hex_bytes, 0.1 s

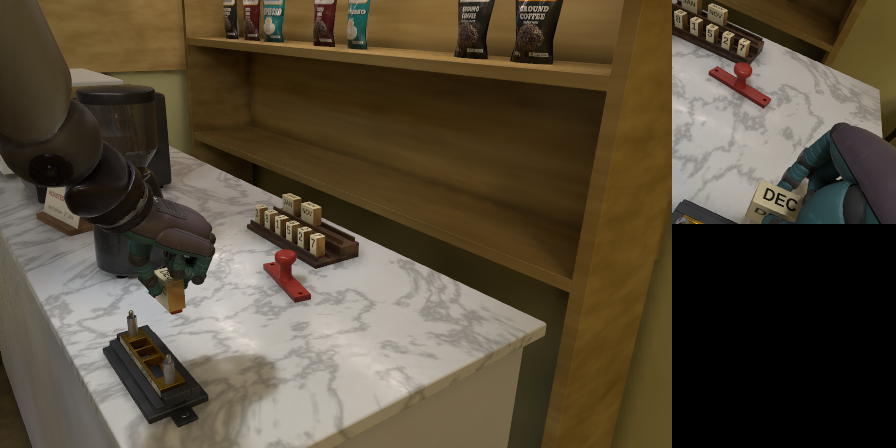R -186 289 582, -18 95 25, 80 0 61, 7, tips 15 31 124, 15 62 125, 7 44 67, -9 41 60, -21 41 54. Base. Camera 414, 1 34 94, 100 -2 0

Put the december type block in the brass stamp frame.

7C17D987A800800800FFF800800800800800800800800800800800800800800800800800800
